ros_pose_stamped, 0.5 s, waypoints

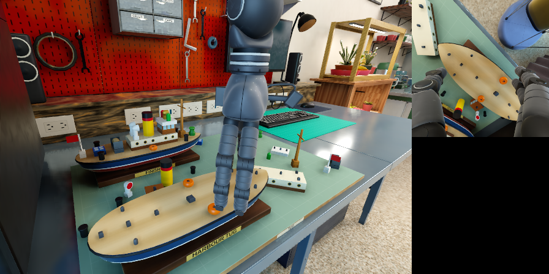R 561 -136 978, 0 0 -100, -72 69 0, 148, tips 0 -86 178, 15 85 179, -15 85 179. Camera 300 76 1174, 82 -44 -36, -47 -88 3
pose: {position: {x: 0.5609, y: -0.1365, z: 0.9784}, orientation: {x: -0.394, y: 0.919, z: 0.001, w: 0.000}}
gripper: {position: 0.1478}
thumb: {thumb_x: 0.0000, thumb_y: -0.0855, thumb_z: 0.1780}
index: {index_x: 0.0152, index_y: 0.0850, index_z: 0.1793}
middle: {middle_x: -0.0152, middle_y: 0.0846, middle_z: 0.1789}

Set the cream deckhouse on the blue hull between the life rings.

pose: {position: {x: 0.5857, y: -0.2112, z: 0.9628}, orientation: {x: -0.715, y: 0.699, z: -0.003, w: -0.004}}
gripper: {position: 0.1507}
thumb: {thumb_x: 0.0000, thumb_y: -0.0871, thumb_z: 0.1764}
index: {index_x: 0.0152, index_y: 0.0861, index_z: 0.1778}
middle: {middle_x: -0.0152, middle_y: 0.0858, middle_z: 0.1775}
